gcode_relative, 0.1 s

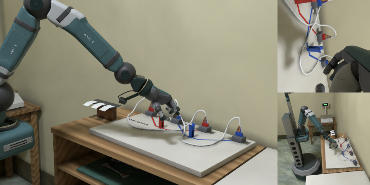R 433 -475 117, -10 -67 -74, 99 -14 0, 14, tips 17 26 106, 18 68 108, 6 43 74. Base. Camera -618 -1063 505, 80 56 -24, 58 -82 2

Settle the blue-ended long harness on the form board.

G91 G1 X0.9 Y0.3 Z-1.3 A0.8 B0.1 C-0.5 S13.1
M100 (thumb) -0.1 1.2 -0.1
M100 (index) -0.2 -1.6 0.3
